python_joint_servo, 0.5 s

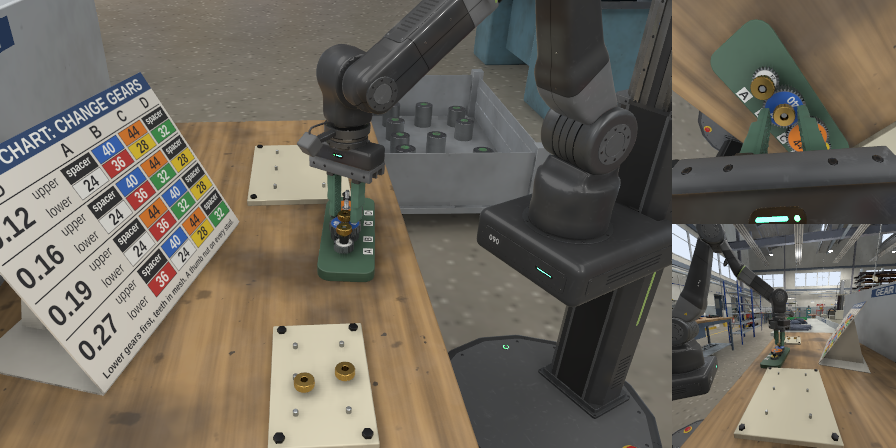R joints 3 31 94 0 54 151, 501 -90 71, 0 0 -100, 44 -90 0, 29. Torso joints 393. Camera 924 622 529, -43 -75 -50, -87 49 0
arm.servo_j([0.055, 0.549, 1.648, -0.002, 0.940, 2.627])
arm.gripper.move(0.029)
torso.move(0.393)

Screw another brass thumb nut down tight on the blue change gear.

arm.servo_j([0.056, 0.540, 1.639, 0.000, 0.961, 1.458])
